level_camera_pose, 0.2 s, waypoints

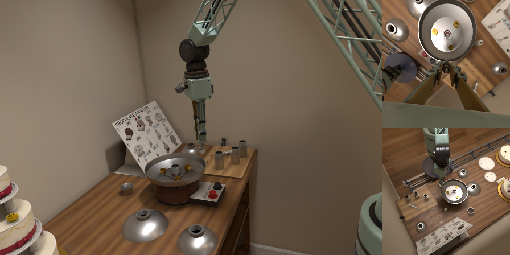R 7 425 1102, 1 100 1, -24 -1 97, 22. Camera 665, -2 33 94, 100 7 0
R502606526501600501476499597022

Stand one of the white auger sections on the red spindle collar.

R489602521500600500475500597011
